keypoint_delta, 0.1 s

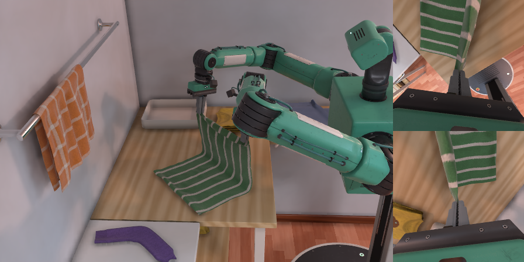R -31 808 1511, -14 98 -11, -81 -18 -56, 2. L 126 810 1287, -15 98 -10, 81 18 56, 2. Base. Camera 1807, -3 51 86, 100 6 0

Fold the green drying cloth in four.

R480517484499499503506501508 L479516486503500499511503503
